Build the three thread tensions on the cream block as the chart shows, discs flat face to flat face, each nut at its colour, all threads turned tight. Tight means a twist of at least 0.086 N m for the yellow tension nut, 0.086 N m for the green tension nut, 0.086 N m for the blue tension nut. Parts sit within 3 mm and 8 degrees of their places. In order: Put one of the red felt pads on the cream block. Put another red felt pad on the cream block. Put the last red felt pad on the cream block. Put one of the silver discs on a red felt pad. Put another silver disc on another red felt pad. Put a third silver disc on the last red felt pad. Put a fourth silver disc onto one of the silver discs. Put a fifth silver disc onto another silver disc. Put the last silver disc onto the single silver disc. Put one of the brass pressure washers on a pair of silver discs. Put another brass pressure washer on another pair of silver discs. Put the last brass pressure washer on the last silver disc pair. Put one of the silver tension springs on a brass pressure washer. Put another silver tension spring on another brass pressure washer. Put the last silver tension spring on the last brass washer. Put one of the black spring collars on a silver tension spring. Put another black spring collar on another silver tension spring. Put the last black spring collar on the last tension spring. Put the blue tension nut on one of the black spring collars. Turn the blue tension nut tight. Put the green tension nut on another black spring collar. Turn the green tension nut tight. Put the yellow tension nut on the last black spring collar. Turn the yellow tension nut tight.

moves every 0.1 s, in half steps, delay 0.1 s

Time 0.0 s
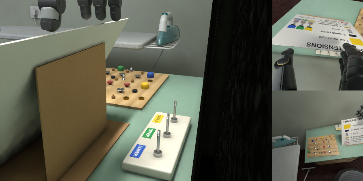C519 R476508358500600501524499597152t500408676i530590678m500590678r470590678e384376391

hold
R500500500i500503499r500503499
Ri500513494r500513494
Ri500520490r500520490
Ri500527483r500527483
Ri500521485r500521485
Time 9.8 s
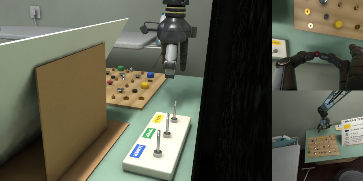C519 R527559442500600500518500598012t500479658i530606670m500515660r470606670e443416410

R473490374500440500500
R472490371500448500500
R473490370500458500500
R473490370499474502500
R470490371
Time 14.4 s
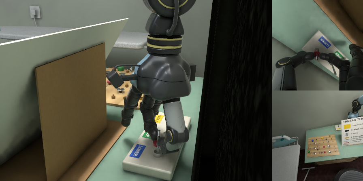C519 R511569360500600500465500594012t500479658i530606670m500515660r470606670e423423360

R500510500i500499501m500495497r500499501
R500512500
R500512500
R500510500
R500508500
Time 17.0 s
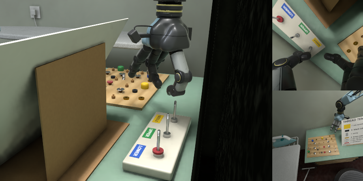C519 R518557406500600500455500589037t500468658i530624657m500529660r470625657e430414380

R514508611500488500500
R509508598500490500500
R495506585501492498500
R479506581501492498500
R454506583502492501500
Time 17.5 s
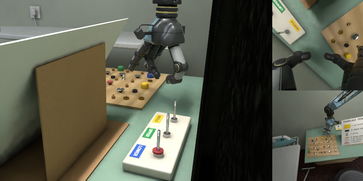C519 R519559433500600499446501584037t500468658i530624657m500529660r470625657e438415395

R432508588502490501500
R418508590500492500500
R411506592500494500500
R407508590
R406508587502498501500e489472550
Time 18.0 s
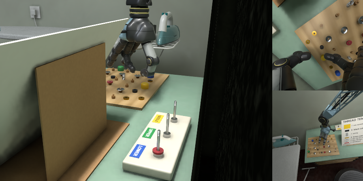C519 R499561457500600500441501581037t500468658i530624657m500529660r470625657e436408407

R414510580
R425514569
R442520555
R455526541
R474528523
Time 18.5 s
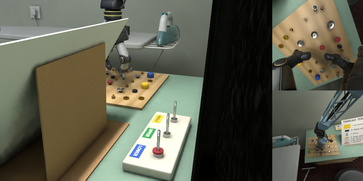C519 R479565475500600500440500580037t500468658i530624657m500529660r470625657e434402421

R488524512
R495514502
hold
R500500500
hold
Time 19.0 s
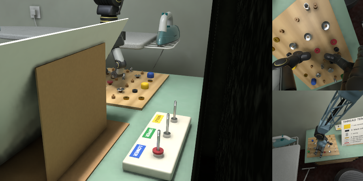C519 R477569477500600500440500580037t500468658i530624657m500529660r470625657e436404426

hold
hold
R500510500t500504500m500496500
R499520502t500505500m500495500
R499526502m500495500
R499524502t500503500m500495500
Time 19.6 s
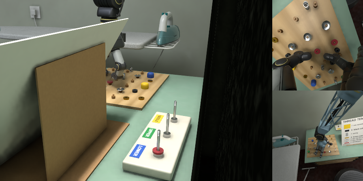C519 R477571477500600500440500580032t500471658i530624657m500527660r470625657e437405426

R500518500t500503500m500495500
R500510500m500495500
R500504500t500503500m500495500
Rt500504500m500495500
Rt500504500m500495500
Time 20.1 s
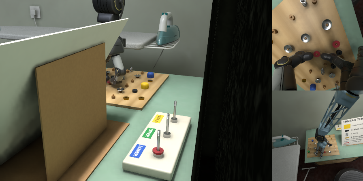C519 R477575477500600500440500580021t500475658i530624657m500519660r470625657e439408428

Rt500504500m500495500
Rt500499500m500498500
Rt500501498i500499502m500497498r500498502
Rt500502498i500494505m500496497r500493506
Rt500503499i500493506m500496498r500493506
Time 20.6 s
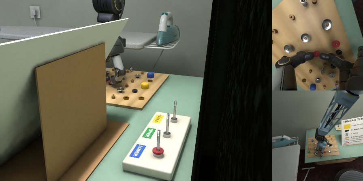C519 R477575477500600500440500580014t500477658i530624657m500515660r470625657e439408428

R500496500i500492506r500492506
R500490500i500492506r500492506
R500480500t500503499i500492506r500492506
R500472500t500503499i500493505r500492505
R500470500i500493504
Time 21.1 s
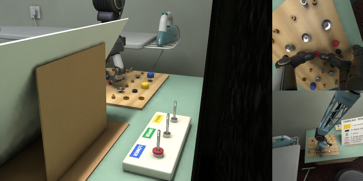C519 R477573477500600500440500580013t500478658i530613666m500514660r470613667e438407427

R499472497m500496499r500496502
R499482497r500498501
hold
hold
hold
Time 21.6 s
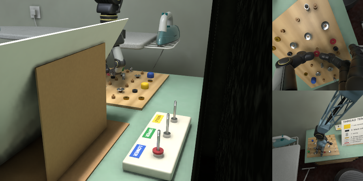C519 R477568477500600500440500580012t500478658i530605670m500514660r470606670e435403425

R506486496
R514472489
R535468472500502500500
R555472456500504500500
R577480440500506500500
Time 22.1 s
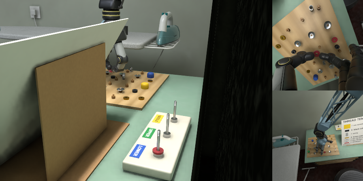C519 R480563474500600500441500580012t500478658i530606670m500514660r470606670e434402422

R589488428500506500500
R593492424500508500500
R594494422500508500500
R584494419500508500500
R576494414498510499500
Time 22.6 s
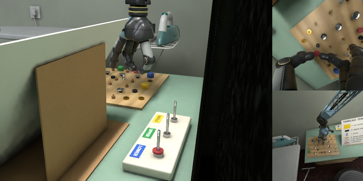C519 R503560457499600500446499584012t500478658i530606670m500514660r470606670e437409408

R565492404498510499500
R557492396499510497500e499524445
R543494390501510498500
R526494389500510500500
R511494387498510499500
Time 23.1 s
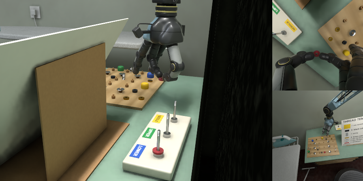C519 R520558431499600500453499588012t500478658i530606670m500514660r470606670e438416394

R501492384498510499500
R492492380499510497500
R486494380501508498500
R484496390500506500500
R485498401500506500500
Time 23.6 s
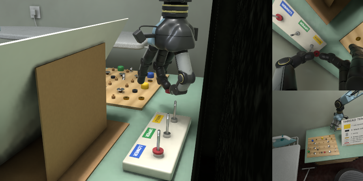C519 R521557403500600500460500592012t500478658i530606670m500514660r470606670e431416380

R488502420
R492506435497504501500
R495512458
R497514477
R498510490
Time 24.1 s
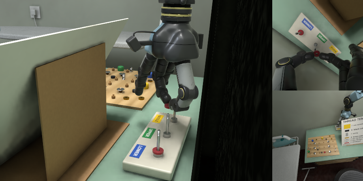C519 R518558380500600500464500593012t500478658i530606670m500514660r470606670e427417371

hold
R499500502500500500500
hold
R500500500
hold
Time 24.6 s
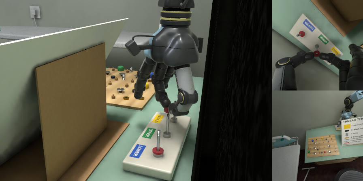C519 R518559379500600500464500593012t500478658i530606670m500514660r470606670e427418371

hold
R500500500
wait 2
R500502500
R498504499
R498506499
hold
R500504500
